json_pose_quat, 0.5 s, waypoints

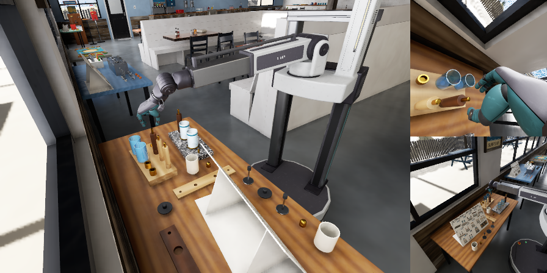R 754 -391 206, -20 -16 -97, 64 -77 -1, 46, tips 15 17 122, 23 78 123, 6 78 123, -8 32 79, -18 32 71. Base. Camera 1213 423 683, -60 -60 -53, -69 72 -4
{"arm": {"position": [0.754, -0.391, 0.206], "rotation": [0.041, 0.932, 0.340, -0.122], "gripper": 0.046, "thumb": [0.015, 0.017, 0.122], "index": [0.023, 0.078, 0.123], "middle": [0.006, 0.078, 0.123], "ring": [-0.008, 0.032, 0.079], "little": [-0.018, 0.032, 0.071]}, "base": [0.000, 0.000, 0.000]}

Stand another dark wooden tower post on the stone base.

{"arm": {"position": [0.752, -0.390, 0.138], "rotation": [0.044, 0.931, 0.339, -0.125], "gripper": 0.035, "thumb": [0.015, 0.024, 0.122], "index": [0.023, 0.071, 0.123], "middle": [0.006, 0.072, 0.123], "ring": [-0.008, 0.032, 0.078]}}
